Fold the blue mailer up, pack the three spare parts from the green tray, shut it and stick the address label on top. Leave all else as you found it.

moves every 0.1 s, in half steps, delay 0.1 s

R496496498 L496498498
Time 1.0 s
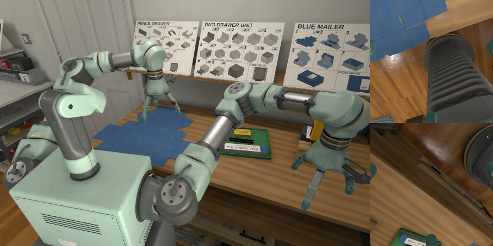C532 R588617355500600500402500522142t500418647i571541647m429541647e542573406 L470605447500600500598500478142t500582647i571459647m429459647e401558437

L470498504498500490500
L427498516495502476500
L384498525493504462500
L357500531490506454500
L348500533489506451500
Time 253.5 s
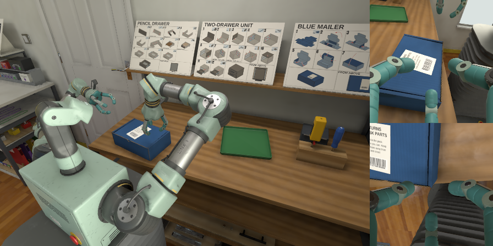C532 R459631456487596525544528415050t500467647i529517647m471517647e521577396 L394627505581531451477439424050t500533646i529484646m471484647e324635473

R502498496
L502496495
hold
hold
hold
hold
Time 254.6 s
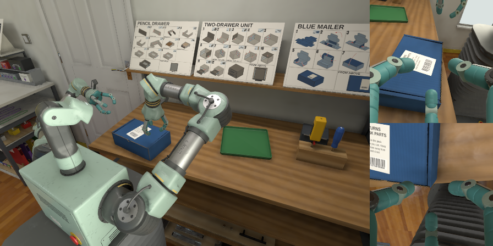C532 R460631456487596525544528415050t500467647i529517647m471517647e521577396 L395626505581531451477439424050t500533646i529484646m471484647e324635473

done
